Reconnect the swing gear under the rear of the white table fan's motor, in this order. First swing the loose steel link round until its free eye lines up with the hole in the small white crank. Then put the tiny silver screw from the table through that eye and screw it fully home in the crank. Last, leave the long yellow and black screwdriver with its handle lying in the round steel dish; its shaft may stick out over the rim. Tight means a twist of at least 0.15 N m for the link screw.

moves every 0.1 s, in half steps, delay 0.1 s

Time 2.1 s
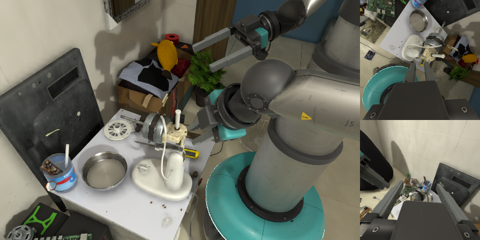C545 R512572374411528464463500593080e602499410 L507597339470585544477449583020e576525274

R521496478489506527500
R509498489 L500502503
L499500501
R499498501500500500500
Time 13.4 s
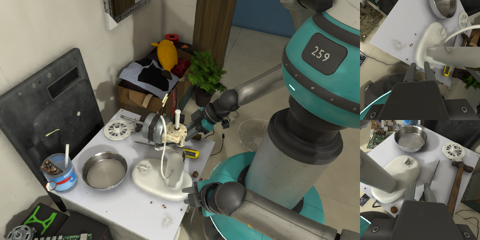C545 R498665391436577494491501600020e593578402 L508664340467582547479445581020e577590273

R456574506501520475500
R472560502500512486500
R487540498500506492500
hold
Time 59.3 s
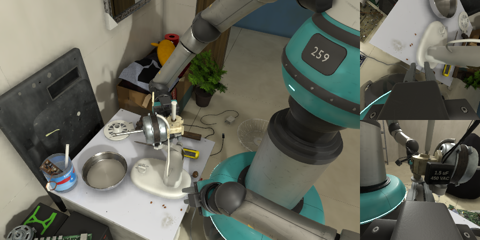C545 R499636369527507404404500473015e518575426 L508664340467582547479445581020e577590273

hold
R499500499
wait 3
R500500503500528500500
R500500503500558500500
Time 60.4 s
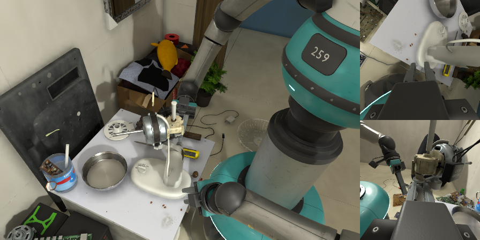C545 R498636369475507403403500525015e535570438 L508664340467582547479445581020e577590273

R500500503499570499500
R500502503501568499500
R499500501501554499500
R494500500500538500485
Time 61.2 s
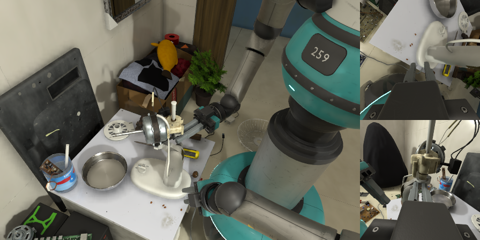C545 R498636369423507437437500577008e566574433 L508664340467582547479445581020e577591273

R500500497500484500500
R500500497500470500500
R501500499500462500500
R500500500500460500500
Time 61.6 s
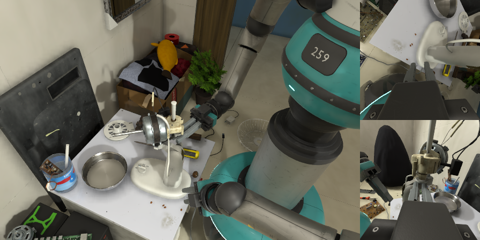C545 R498636369433507426426500567008e561573436 L508664340467582547479445581020e578591273

R500500500500460500500
R501500499500462500500
R501500499500462500500
R500500500500462500500
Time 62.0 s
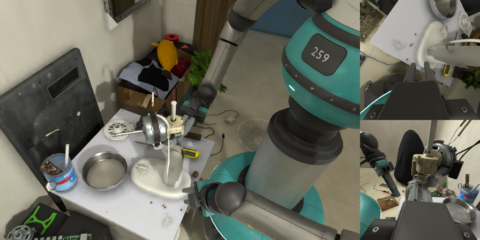C545 R498636369454507411411500546008e546570439 L508664340467582547479445581020e578591273

R500500500500462500500
R500500500500464500500
R499500499500462500500
R499500499501462501500
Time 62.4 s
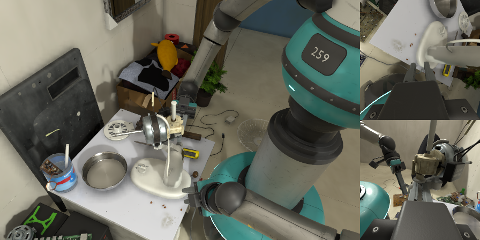C545 R498636369485507401401500515008e535570437 L508664340467582547479445581020e578591273

R499500499501464501500
R499500499500464500500
R499500499500462500500
R499500499500466500500
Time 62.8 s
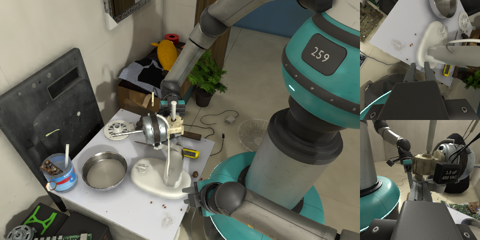C545 R499636369514507401401500486008e524573432 L508664340467582547479445581020e577591273

R497500500500480500500
R497500500500494500510
R496500498500500500507
R499500499
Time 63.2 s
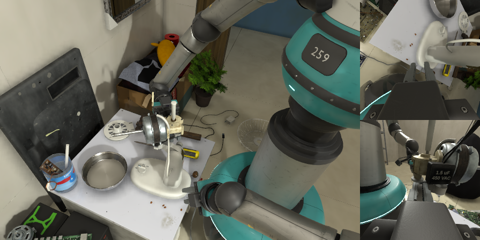C545 R498636369527507404404500473015e518575426 L508664340467582547479445581020e577591273

hold
R501500499500504500500
R500500500500528500500
R500500503500554500500
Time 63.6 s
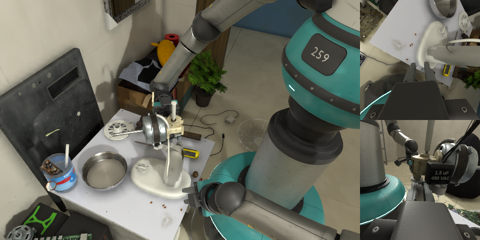C545 R498636369523507403403500477015e519575426 L508664340467582547479445581020e577591273

R500500506500568500500
R498500504500570500500
R500500503500570500500
R499500501500570500500
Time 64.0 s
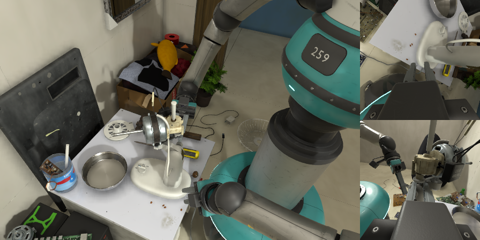C545 R498636369475507403403500525015e535570438 L508664340467582547479445581020e577591273

R499500501500568500500
R499502501499566499500
R497500500499554499500e587516470
R496500498501540499485
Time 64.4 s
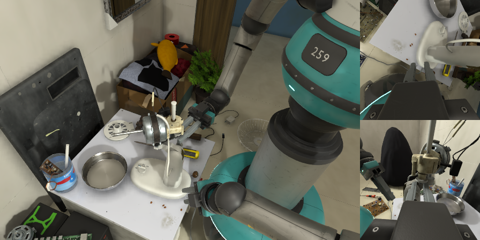C545 R498636369432507427427501568015e557572437 L508664340467582547479445581020e577591273

R496500498500522500500
R499500501500508500500
R499500501
R500500500500496500500
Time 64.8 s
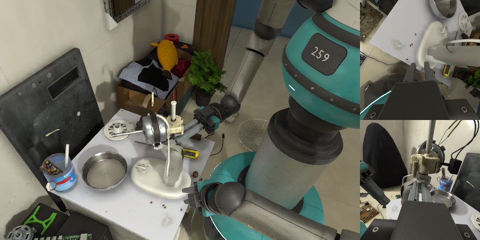C545 R498636369423507437437500578008e566574433 L508664340467582547479445581020e577590273

R501500499500484500500
R501500499500470500500
R501500499500462500500
R501500499500462500500
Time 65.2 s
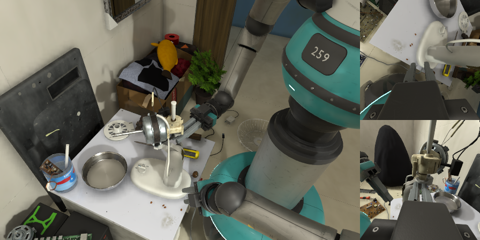C545 R498636369433507426426500567008e560572436 L508664340467582547479445581020e577590273

R500500500500462500500
R500500500500462500500
R500500500500462500500
R501500499500464500500
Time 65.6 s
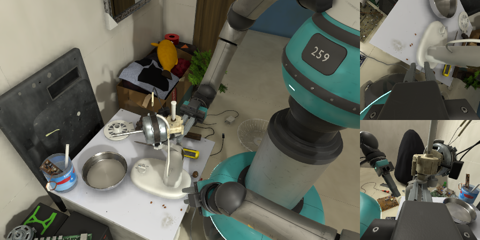C545 R498636369458507410409500542008e546570439 L508664340467582547479445581020e577590273

R501500499500464500500
R500500500499462501500
R500500500499462501500
R500500500500464500500
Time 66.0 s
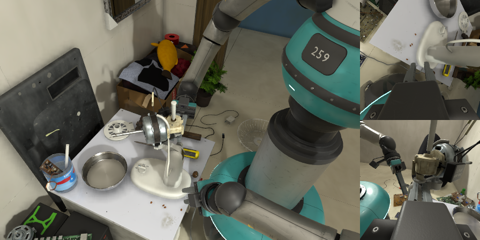C545 R498636369485506401401500515008e534570437 L508664340467582547479445581020e577590273

R499500499501464501500
R499500499501464501500
R499500499500462500500
R499500499500466500500
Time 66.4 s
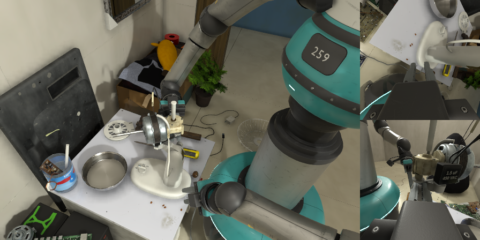C545 R499636369514507401401500486008e524572432 L508664340467582547479445581020e577590273

R497500497500480500500
R497500497500494500510
R497500497499500501507
hold
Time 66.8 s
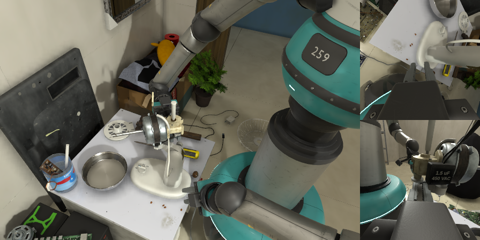C545 R498636369527507404404501473014e518575426 L508664340467582547479445581020e577590273

hold
hold
R500500500
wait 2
R501500501500530500500
R501500504500558500500
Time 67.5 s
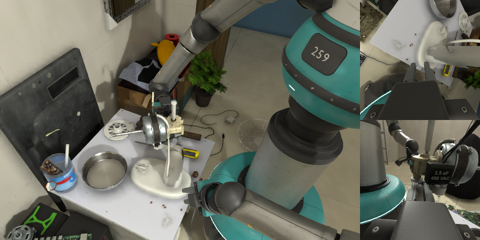C545 R498636369527507404404500473015e518575425 L508664340467582547479445581020e577590273

R500498506500568500500
R497500503500570497500
R499500501500570497500
R499500501500568500500
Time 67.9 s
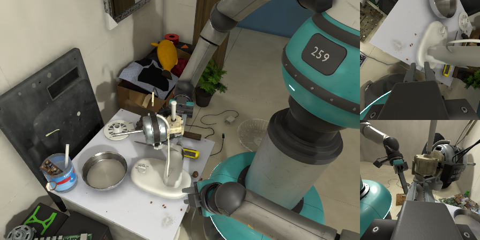C545 R498636369481507402402500519015e535570438 L508664340467582547479445581020e577590273

R499500501500568500500
R499500501500566500500
R497500500500554500500e587516470
R496500498500540500485
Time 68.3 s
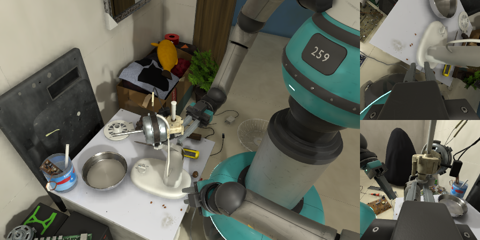C545 R498636369436507423423500564015e557572437 L508664340467582547479445581020e577590273

R496500498500522500500
R500500500
hold
R500500500500496500500
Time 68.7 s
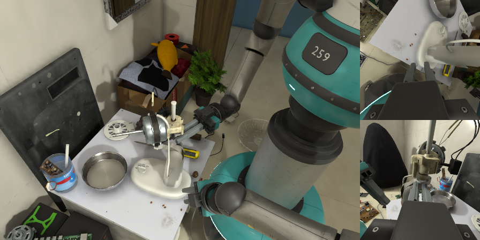C545 R498636369423507437437500577008e565574433 L508664340467582547479445581020e577590273

R500500500500484500500
R501500499500470500500
R501500499500464500500
R501500499500462500500
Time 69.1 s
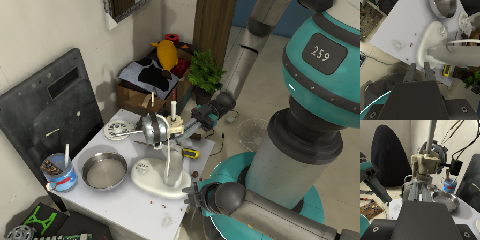C545 R498636369431507428428500569008e559572436 L508664340467582547479445581020e577590273

R503500500500462500500
R501500501500462500500
R501500501500462500500
R500500500500462500500
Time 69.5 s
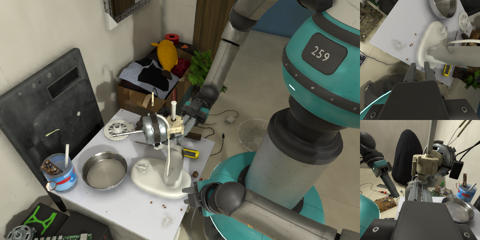C545 R498636369454507411411500546008e546570439 L508664340467582547479445581020e577590273

R501500499500462500500
R500500500500464500500
R500500500500464500500
R500500500501462501500
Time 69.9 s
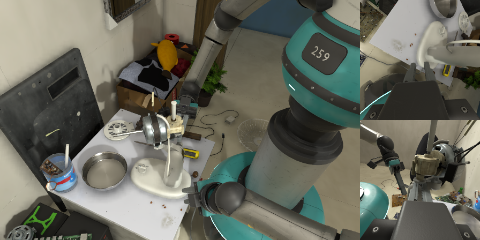C545 R498636369482507402402500518008e534570437 L508664340467582547479445581020e577590273

R500500500501462501500
R499500499500464500500
R499500499500464500500
R499500499500466500500
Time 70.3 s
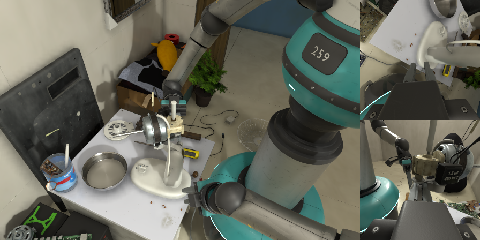C545 R499636369511507401401500489008e524572431 L508664340467582547479445581020e577590273

R499500499500480500500
R497500497499494501510
R497500497499500501507
hold
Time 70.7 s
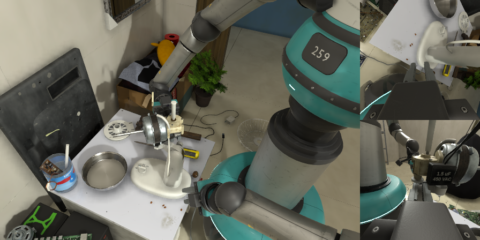C545 R499636369527507404404500473014e518574425 L508664340467582547479445581020e577590273

R501500499500502500500
R500500500500506500500
R500500503500530500500
R500502503500554500500
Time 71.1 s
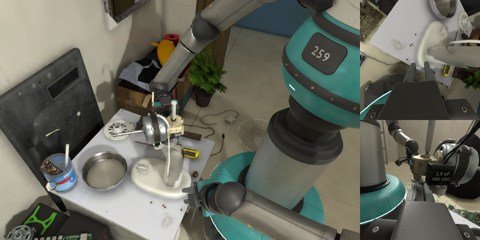C545 R499636369525507404403500474015e519574426 L508664340467582547479445581020e577590273

R500500503500566500500
R499500501499570499500
R500500503499570499500
R499500501501570499500
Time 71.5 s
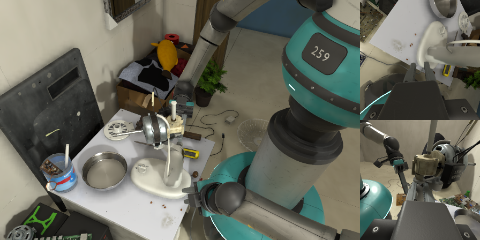C545 R498636369481506402402500519015e534570437 L508664340467582547479445581020e577590273

R499500501501568499500
R499500501500566500500
R496500501500554500500e586518472
R494500500500540500485
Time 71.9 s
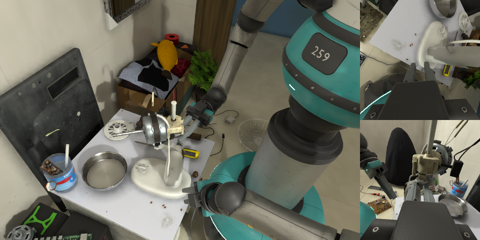C545 R498636369436507423423500564015e556571437 L508664340467582547479445581020e577590273

R496500498500522500500
hold
hold
R500500500500496500500
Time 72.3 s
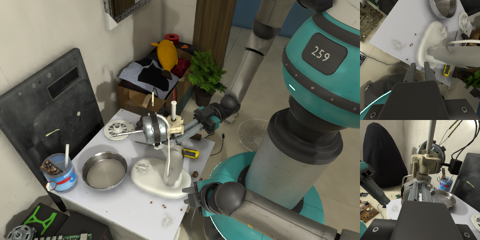C545 R498636369423507437437500577008e565574433 L508664340467582547479445581020e577590273

R500500500500484500500
R501500499500470500500
R501500499500462500500
R503500500500462500500
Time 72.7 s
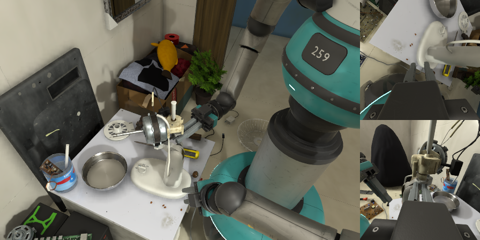C545 R498636369431507428428500570008e559572436 L508664340467582547479445581020e577590273

R501500501500462500500
R501500499500462500500
R500500500500462500500
R500500500500462500500
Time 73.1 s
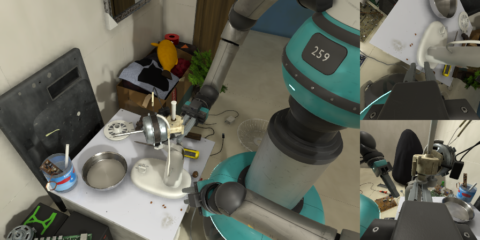C545 R498636369454507411411500546008e545570439 L508664340467582547479445581020e577590273

R500500500500464500500
R500500500500464500500
R500500500500462500500
R500500500500464500500
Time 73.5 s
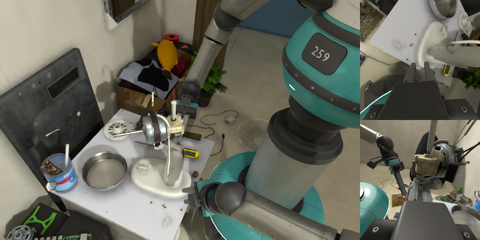C545 R498636369482507402402500518008e534570437 L508664340467582547479445581020e577590273

R500500500499464501500
R500500497499464501500
R500500497501462501500
R499500499501466501500
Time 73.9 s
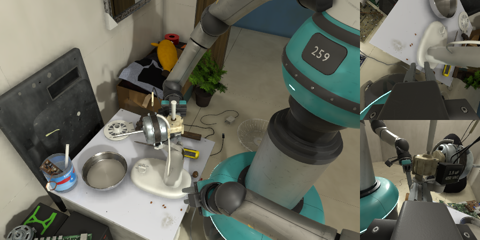C545 R499636369510506401401500490008e524573431 L508664340467582547479445581020e577590273

R499500499500480500500
R497500497500494500510
R497500497500500500507
hold
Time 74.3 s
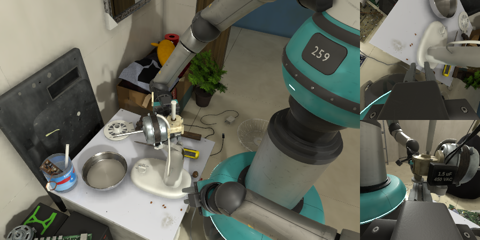C545 R499636369527507404404500473008e518574426 L508664340467582547479445581020e577590273

hold
R500500500500506500500
R500500503500530500500
R500500503500554500500
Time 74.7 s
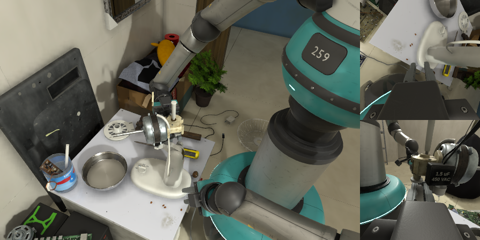C545 R499636369525507404403500475015e518574426 L508664340467582547479445581020e577590273

R500500503500566500500
R499500501500570500500
R499500501500570500500
R499500501499570499500
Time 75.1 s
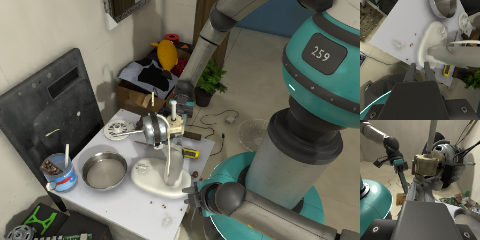C545 R498636369481507402402500519015e534570438 L508664340467582547479445581020e577590273

R500500503499570499500
R500502503500566500500
R496500501500554500500
R494500500500538500500
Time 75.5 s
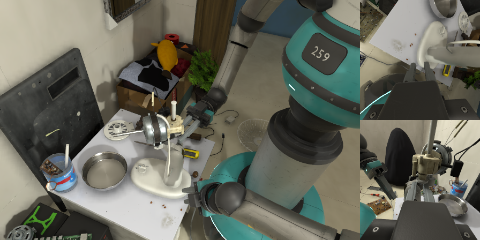C545 R498636369436507424423500564015e556572437 L508664340467582547479445581020e577590273

R496500498500520500500
hold
hold
R501500499500500500500
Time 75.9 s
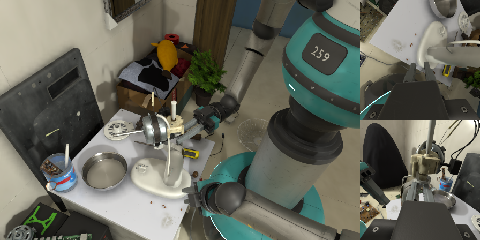C545 R497636369423507437437500577015e565574433 L508664340467582547479445581020e577590273

hold
hold
R501500501500494500500
R503500503500490500500
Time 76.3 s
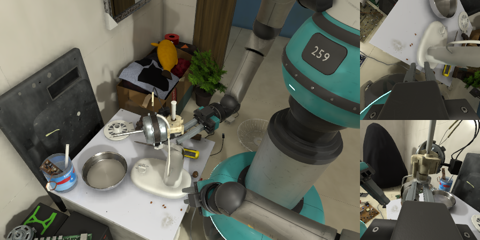C545 R498636369423507437437500577015e565574433 L508664340467582547479445581020e577590273

R500500503
R499498501500498500485
hold
R500500500
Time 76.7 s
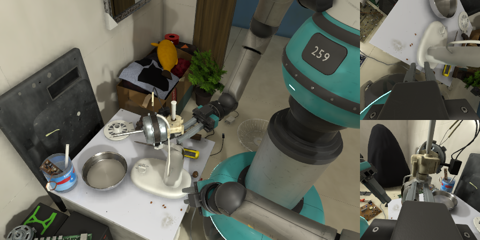C545 R498636369426507433433500574014e563573435 L508664340467582547479445581020e577590273

hold
R500500500500498500500
R500500500500486500500
R501500499500472500500
